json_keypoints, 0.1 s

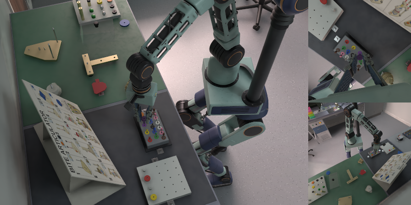R 368 265 86, 0 0 -100, 97 -26 0, 20. Base. Camera 325 976 1138, 0 -60 -80, -100 1 -1
{"arm": {"points": [368.4, 264.6, 206.3, 348.9, 270.3, 86.3, 387.6, 259.9, 86.2]}, "base": [0.0, 0.0, 0.000]}

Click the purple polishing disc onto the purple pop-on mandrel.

{"arm": {"points": [368.5, 265.3, 198.3, 352.7, 269.3, 78.3, 383.8, 260.9, 78.3]}, "base": [-0.1, -0.1, 0.000]}
